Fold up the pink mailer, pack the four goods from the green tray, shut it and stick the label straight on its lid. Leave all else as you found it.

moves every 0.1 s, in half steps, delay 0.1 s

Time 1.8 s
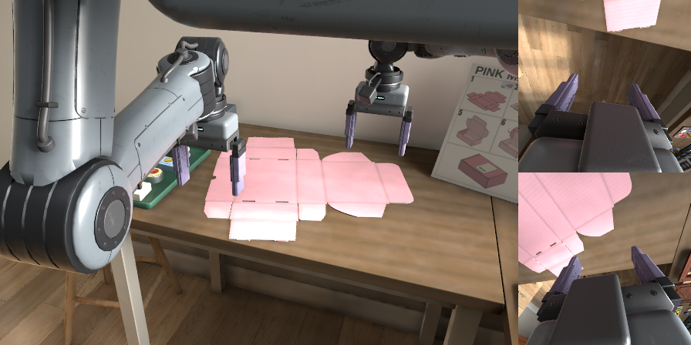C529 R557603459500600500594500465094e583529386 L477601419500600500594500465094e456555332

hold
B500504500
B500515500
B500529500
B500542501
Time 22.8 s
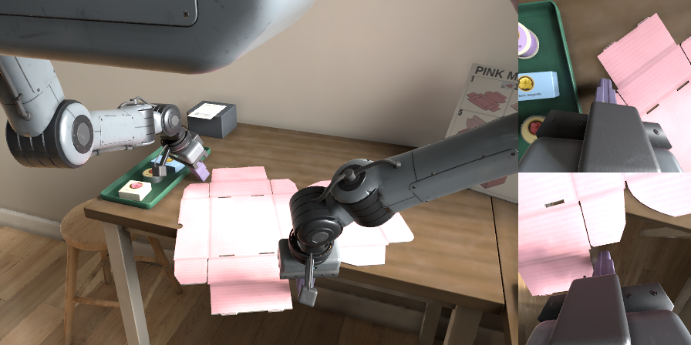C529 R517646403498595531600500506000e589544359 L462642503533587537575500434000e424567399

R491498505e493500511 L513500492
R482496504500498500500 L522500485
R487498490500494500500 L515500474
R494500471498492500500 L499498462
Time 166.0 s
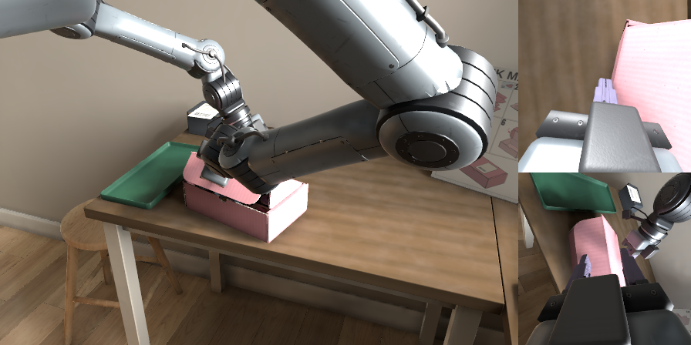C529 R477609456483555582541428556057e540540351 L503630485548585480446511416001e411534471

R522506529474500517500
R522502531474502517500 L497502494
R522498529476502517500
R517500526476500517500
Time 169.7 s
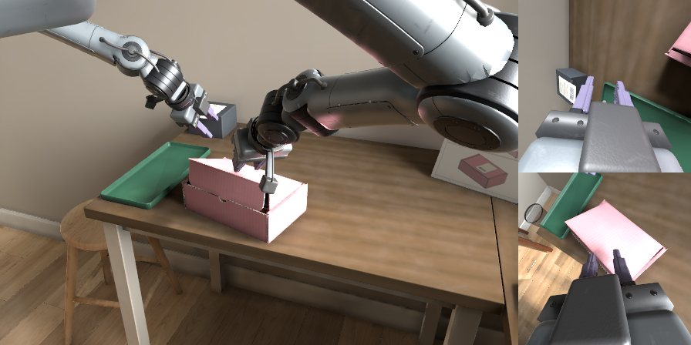C529 R492606450471571564595513529025e548532343 L464616524537573558473568432040e368529483

R525502477481550543500 L419506593542484497500
R525500477479550543500e502494469 L439512591536486495500e516510496
R527502478479548543500e505492473 L475526584524492497500e542520495
R528506486483544541500e501496478 L508534574512498498500
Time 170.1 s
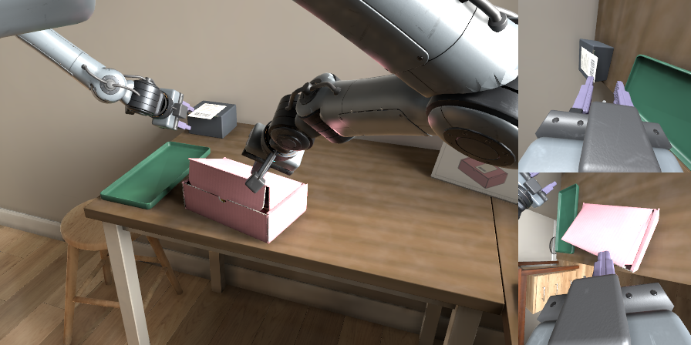C529 R498606445472571564588545488000e548531335 L448618543531553579481585451040e365529482

R529520502489530528500 L517532552
R525532519496514513500 L512522533
R514542516 L506512515
R505544505498502500500
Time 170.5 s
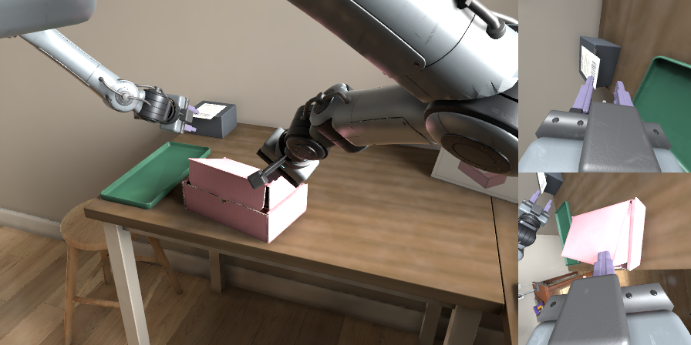C529 R503610445472571565575558469000e547533334 L450624553531550581482587453040e375534480

R497546494
R495544493
R497536494
R498532496
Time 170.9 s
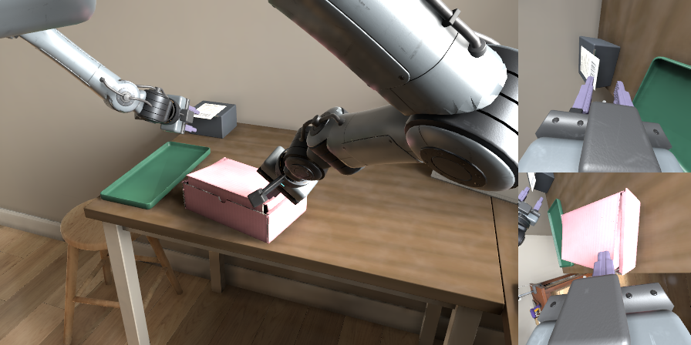C529 R503621445472571565575558468000e544537336 L451624554531550581482587453040e376535480

R498524496
R498516498
hold
R500504498 L500500500
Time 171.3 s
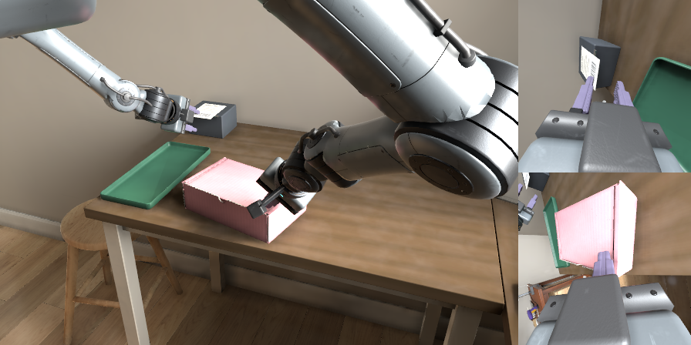C529 R503625445472571565575558468000e542539336 L451624554531550581482587453040e376535480

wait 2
L501500506
L504500516
L507500525
L508500533
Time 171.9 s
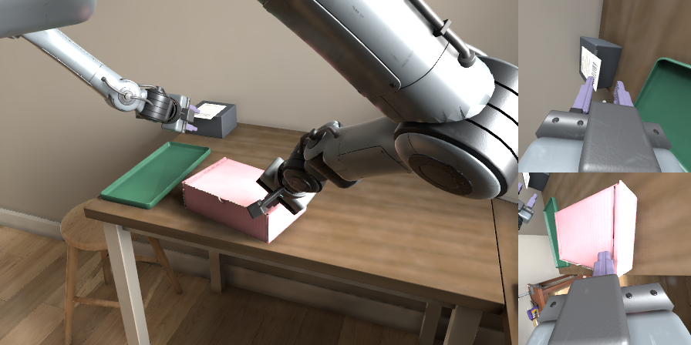C529 R503625445472571565575558468000e542539336 L451624555531550581482587453040e377535480

L509500537
L509500537
L508500529
L504500518
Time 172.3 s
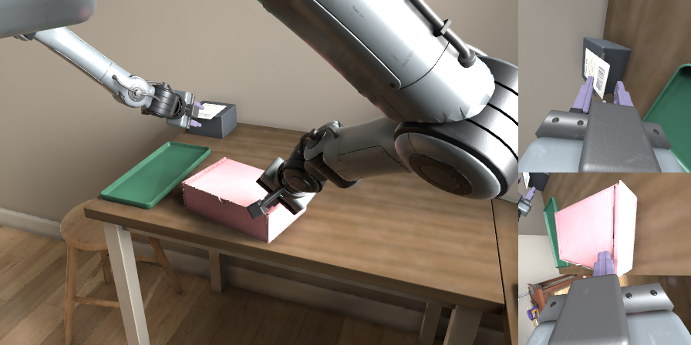C529 R503625445472571565575558468000e542539336 L453624563531550581482587453040e383536479

L501500508
hold
hold
L500500498500500500497
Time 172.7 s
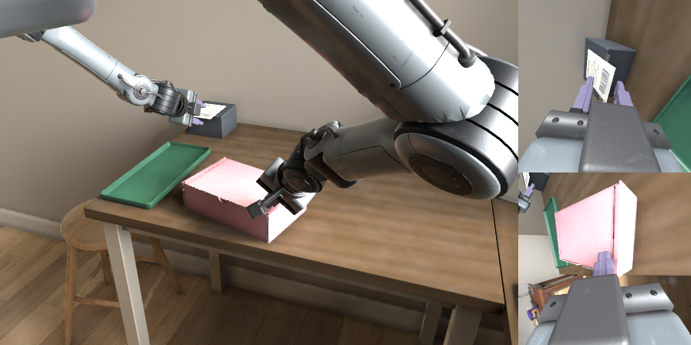C529 R503625445472571565575558468000e542539336 L454624566531550581482587453040e386536478

hold
hold
hold
L498500500500500500497
hold
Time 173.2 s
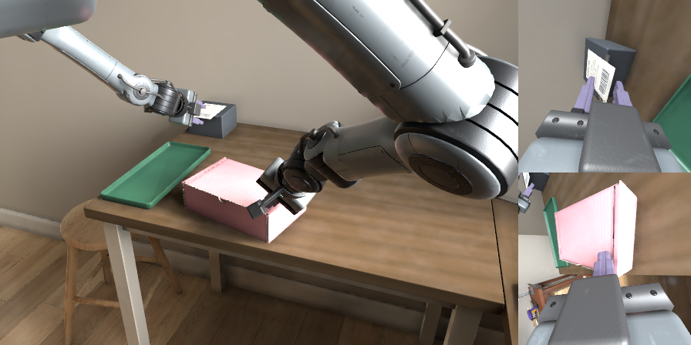C529 R503625445472571565575558468000e542539336 L454624566531550581482587453034e386536478

L500500500500500500497
hold
L500500500500500500497
hold
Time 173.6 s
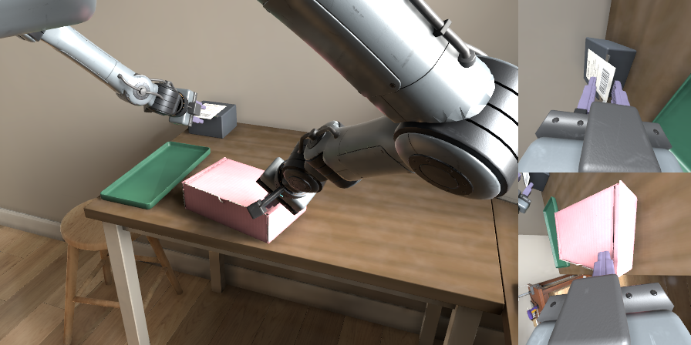C529 R503625445472571565575558468000e542539336 L454624566531550581482587453028e386536478

L500500498500500500497
hold
L500502500500500500497
hold
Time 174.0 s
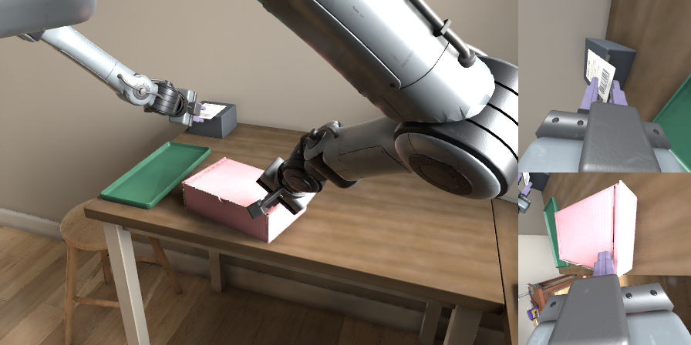C529 R503625445472571565575558468000e542539336 L454624566531550581482587453025e385536478

L500500498500500500497
hold
L498500500500500500497
hold
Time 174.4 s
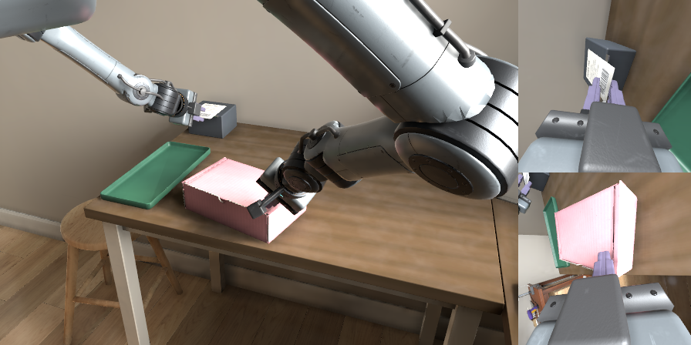C529 R503625445472571565575558468000e542539336 L454624566531550581482587453016e385536478

L500500500500500500497
hold
L500500500500500500497
hold
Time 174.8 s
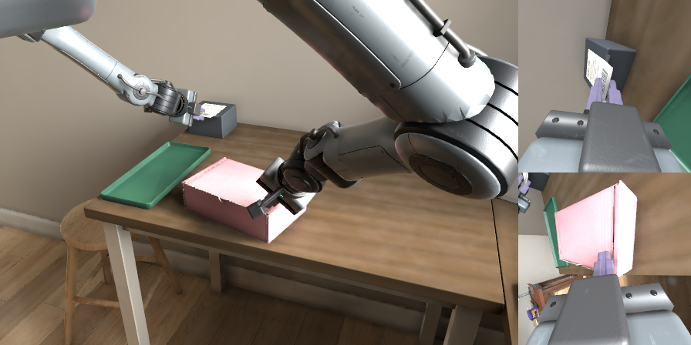C529 R503625445472571565575558468000e542539336 L454624566531550581482587453010e386536478

L500500498500500500497
hold
L500500500500500500497
L500492500
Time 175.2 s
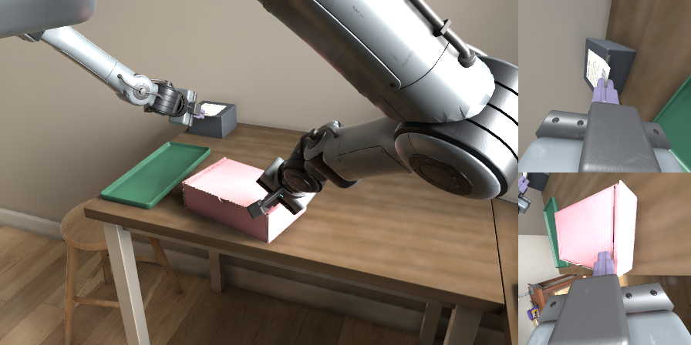C529 R503625445472571565575558468000e542539336 L454623566531550581482587454003e385536478

L498494496
L497480494
L497462492
L495446493
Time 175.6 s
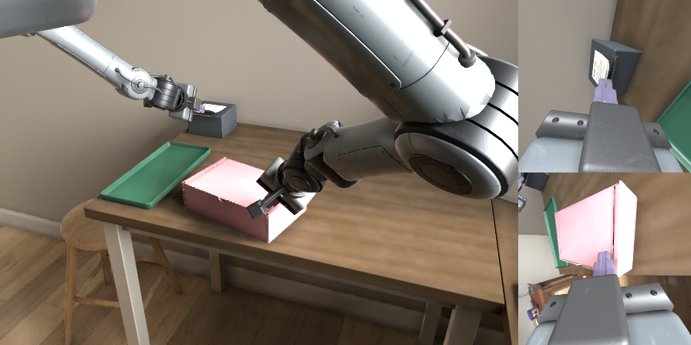C529 R503625445472571565575558468000e542539336 L454620566531550581482587454000e382534480

L496436488e451456528
L498434482
L500442472
L513464448500504500500
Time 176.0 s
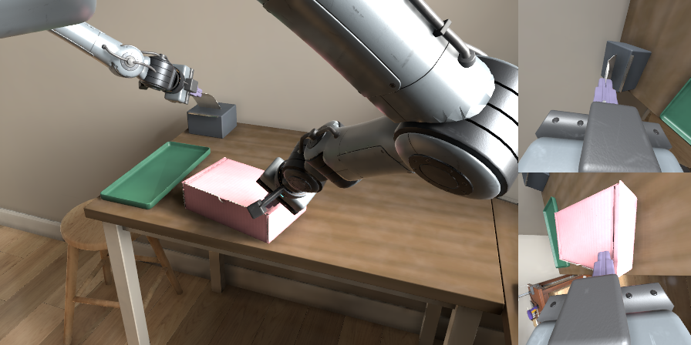C529 R503625445472571565575558468000e542539336 L453605563531550581482587453000e372525486

L526482422500506500500
L534496403500506500500
L537502398500506500500
L539506396500508500500e518506500
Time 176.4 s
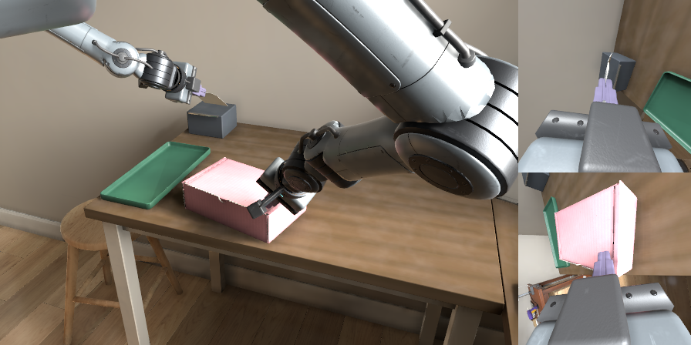C529 R503625445472571565575558468000e542539336 L459601545534550579480587454000e367523486

L539504396500508500500
L539502396500508500500
L539504394500508500500
L537504396500506500500
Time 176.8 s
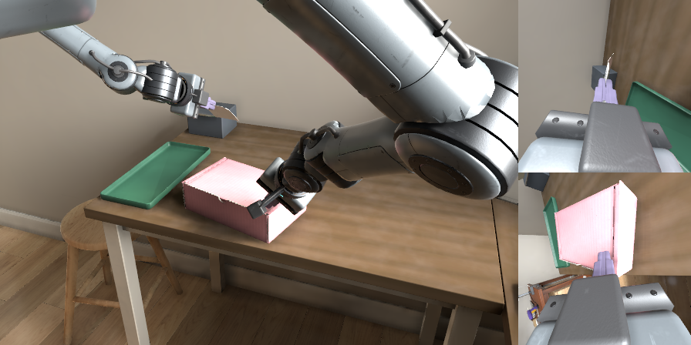C529 R503625445472571565575558468000e542539336 L468602521539550577477586455000e371525486

L537504396500506500500e558506497
L539504396502508500500
L539502398502508500500
L537502396500508500500
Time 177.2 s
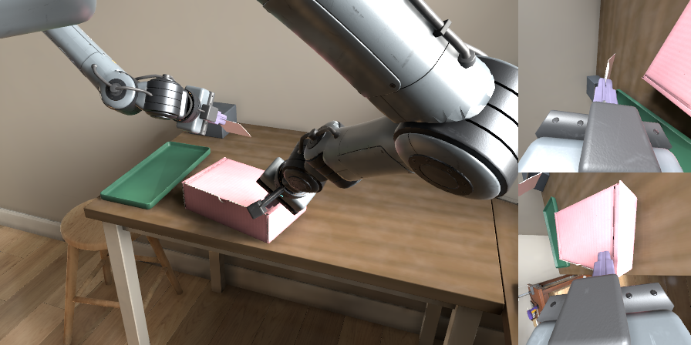C529 R503625445472571565575558468000e542539336 L476602498544550575475587457000e383527485

L539502396500506500500
L539504396500506500500
L537504398500508500500
L531502409500506500500
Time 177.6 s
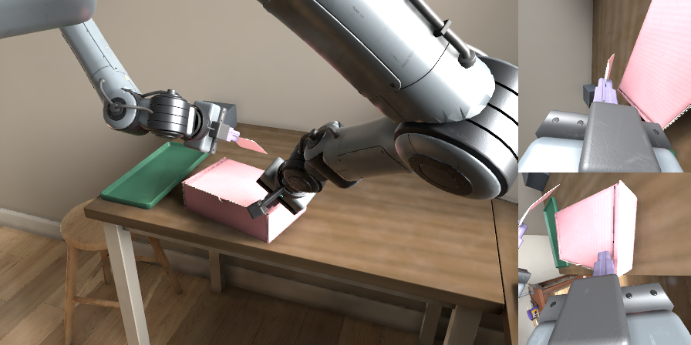C529 R503625445472571565575558468000e542539336 L485603475548550572473587458000e402528480

L528502424500504500500
L521502447500504502500
L510502468
L504500485
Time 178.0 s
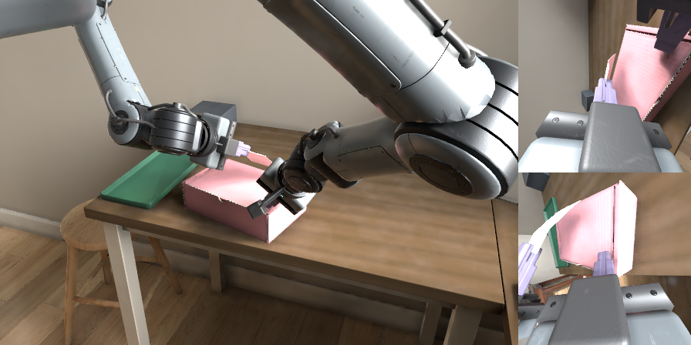C529 R503625445472571565575558468000e542539336 L490603461550550571471587460000e415528473

hold
hold
hold
hold
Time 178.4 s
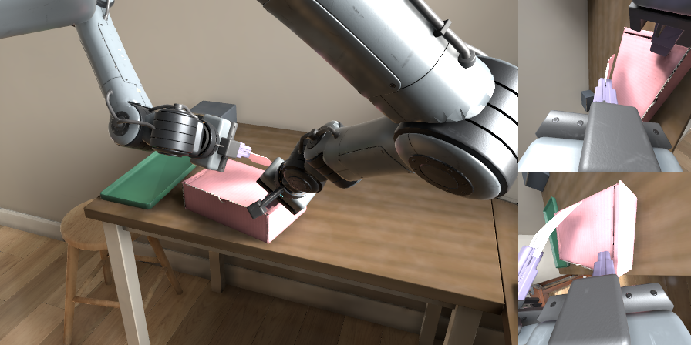C529 R503625445472571565575558468000e542539336 L491603460550550571471587459000e416528472

hold
L498502500
hold
hold
L500500500
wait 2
L500506500
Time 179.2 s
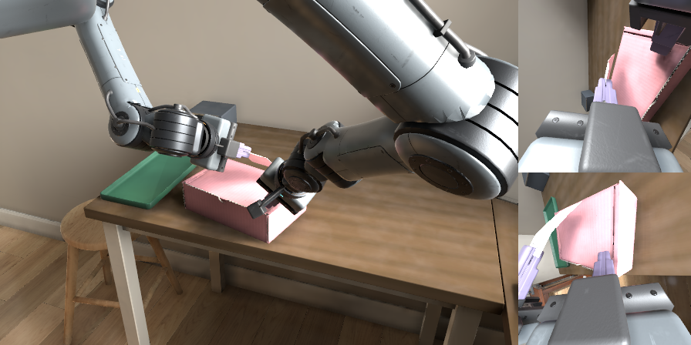C529 R503625445472571565575558468000e542539336 L490603460550550571471587459000e416528472

L500514500
L498524498
R500500498 L498532496
R499486496500498502500 L497532494
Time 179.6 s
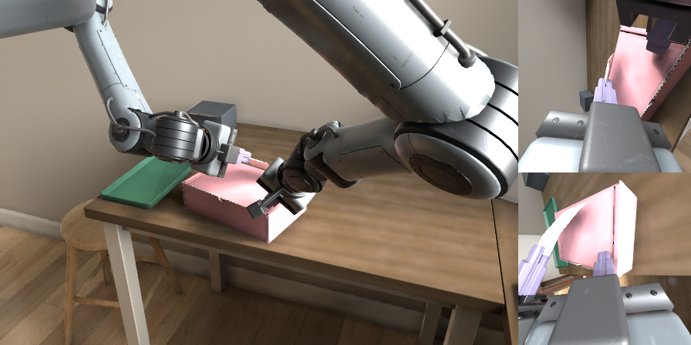C529 R503625445472571565575558468000e542539336 L490607460550550571471587459000e415531471

R502470500501498504500 L495532491
R516468530501496510500 L493532489
R530480563504494516500e506494550 L491532489
R536486578504494518500 L493530491
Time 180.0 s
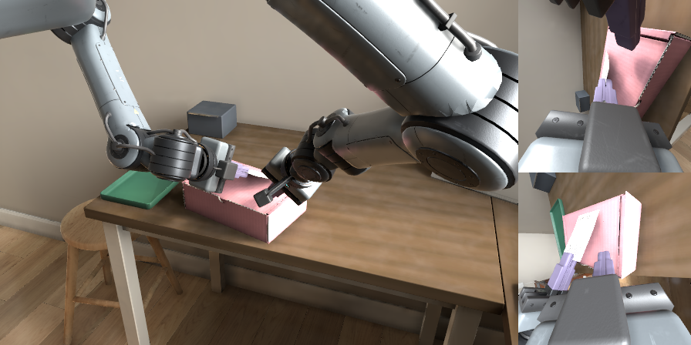C529 R505620449467569565572563470000e543537337 L489615458550550571471587459000e415535467

R532488577504494518500 L495530491
R513496567502494514500 L495526493
R493504557501496510500 L495522495
R476512547 L496512499
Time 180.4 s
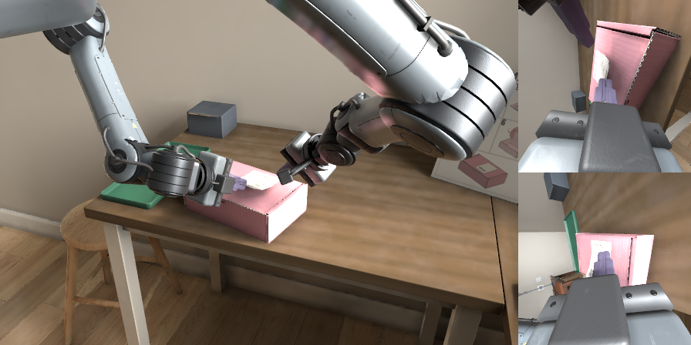C529 R510618465456563565565571475000e542538352 L488621456550550571471587460000e415539464

R468518536 L498504498
R477524521
R491526507
R500520500
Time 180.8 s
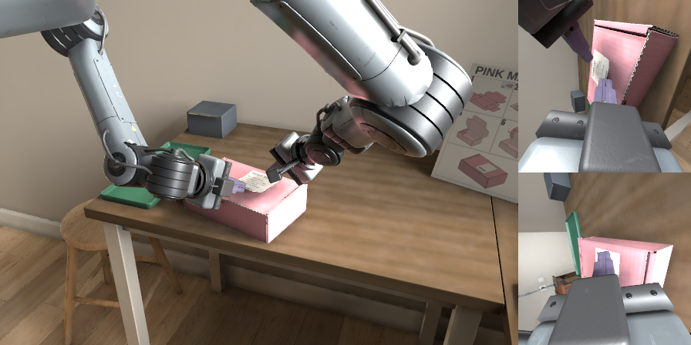C529 R505623471455562565565572476000e537541360 L488622456550550571471587460000e414540463

R502514500
hold
hold
L500500500500500500518
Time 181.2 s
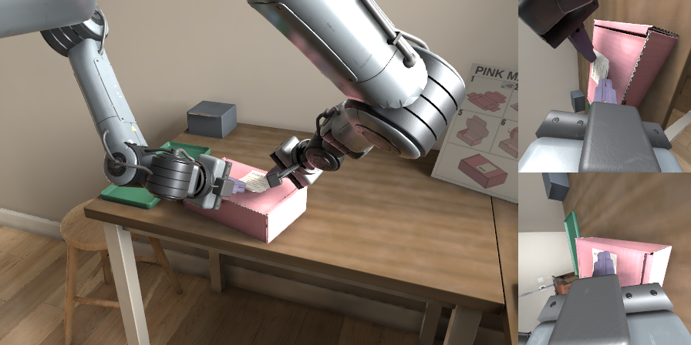C529 R505624471455561565564573476000e536542361 L488622456550550571471587460000e414540463

hold
hold
hold
hold
hold
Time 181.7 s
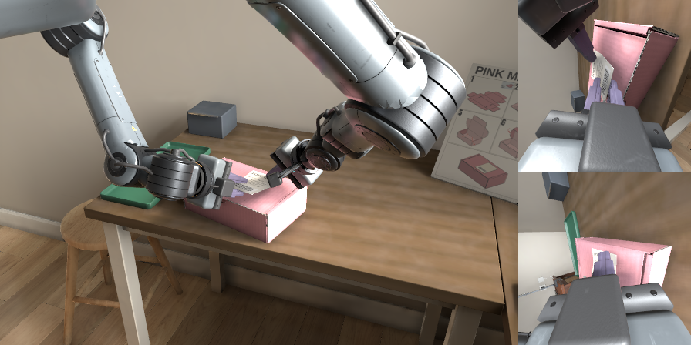C529 R505624471455561565564573476000e536542361 L488622456550550571471587460017e414540463

L498500498
L495500491
R500508498 L488500481
L478498469
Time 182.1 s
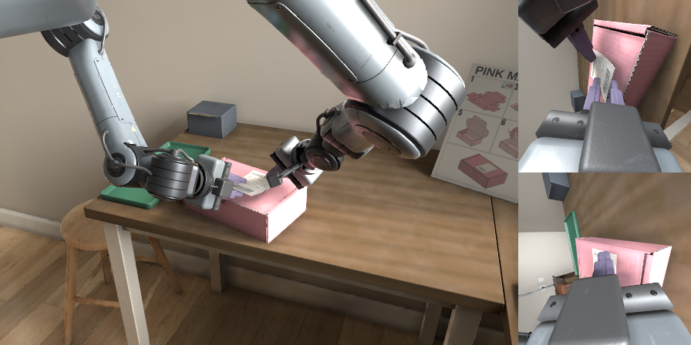C529 R505624472455561565564573476000e536542361 L487622455550550571471587460018e415540463

L473498461
L477500465498498500500e528478500
L483498480500498500500e520468516
L495482509
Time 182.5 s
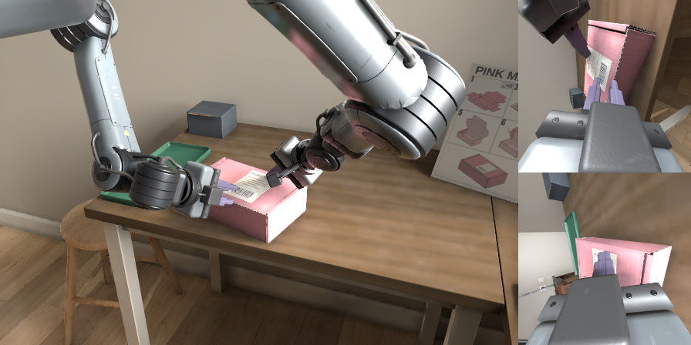C529 R505624472455561565564573476000e536542361 L482622448550550571471586459018e420537461

L508472531498500500497
L523478555492500501500
L538488574488500502500
L547498585484502502500
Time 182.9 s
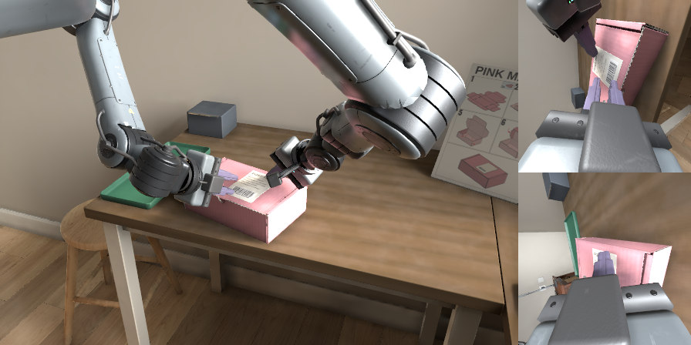C529 R505624472455561565564573476000e536542361 L484617454550552570471586457018e417532468

L552504590480502501500
L548510589480502501497
L543514579484502500500
L527524549490502499497
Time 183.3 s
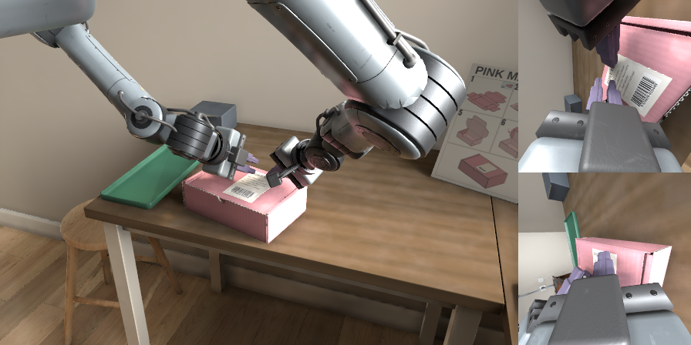C529 R505624472455561565564573476000e536542361 L494617470549560563470580448012e399538473

L511534519
L502534502498502500497e511506491
L500522500
L500510502500500500500
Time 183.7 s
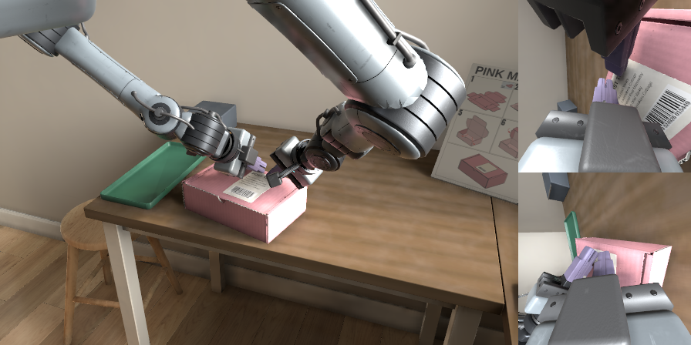C529 R505624472455561565564573476000e536542361 L499624479550564559469576443001e398541470

hold
hold
L493506491
L487506479
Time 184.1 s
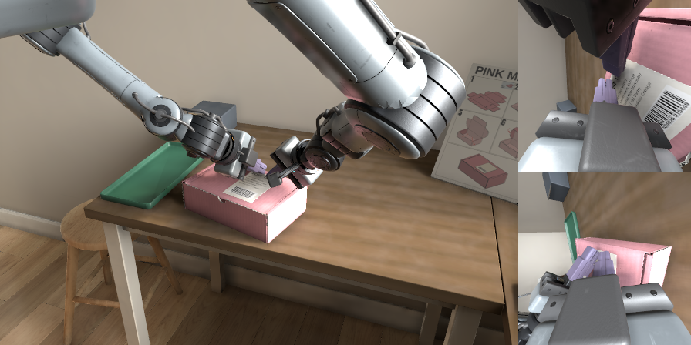C529 R505624472455561565564573476000e536542361 L499624479550564559470576443000e399541470

L480506468
L475508459
L475508459
L476508459
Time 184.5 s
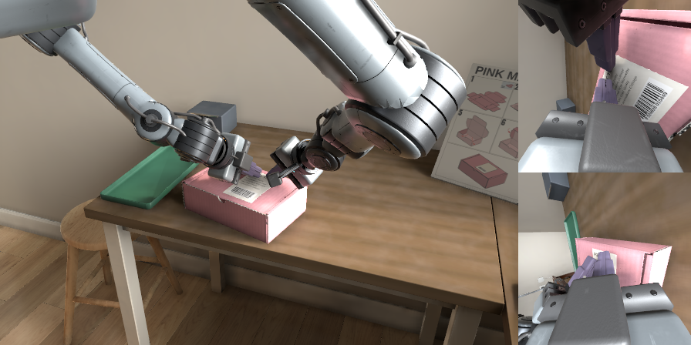C529 R505624472455561565564573476000e536542361 L495624474550563559470577444000e398541471

L475508461
L475508459
L475508459
L475508459
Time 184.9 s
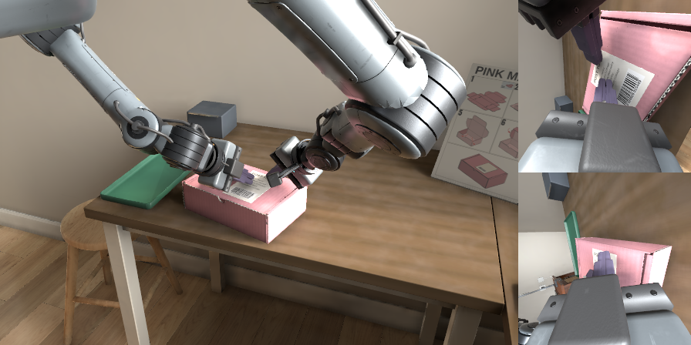C529 R505624472455561565564573476000e536542361 L491624467550563559470577444000e398541471

L475508459
L476508459
L479508464
L484508472
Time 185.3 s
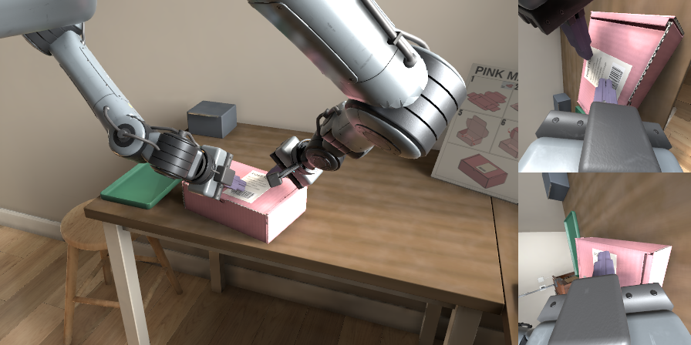C529 R505624471455561565564573476000e536542361 L488624461550563560470577444000e400541470

L488508481
hold
hold
hold
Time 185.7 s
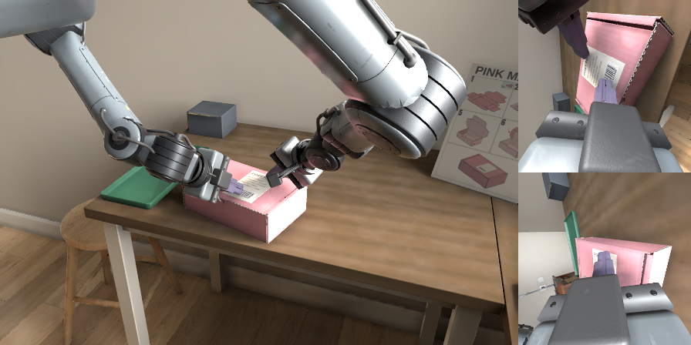C529 R505624471455561565564573476000e536542361 L486625458550563559470577444000e401541470

R502490488 L482492486
R505470473500502498540 L469476482498500502540
R514450454500500500540e539472445 L458454485498500500540
R524436436500500500540e547460427 L449436493500500500540
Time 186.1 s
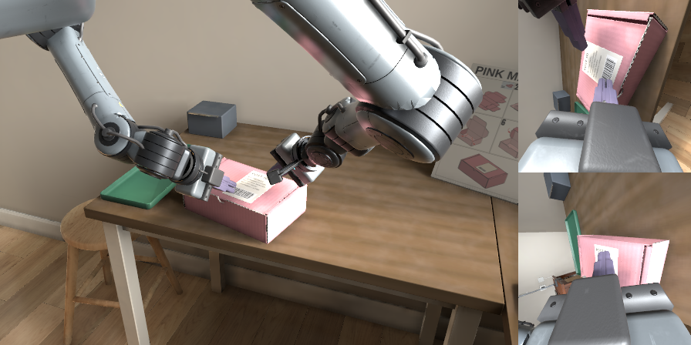C529 R505620467455562565564572475000e538541357 L481621456550564559469576443001e400539472

R532434423500500500540e545454413 L438426502500500500540
R532440417500500500540 L434428505500498500540
R525452432500500500540 L444442507500498500540
R520464451500498500540 L464460505500500500540e519438524
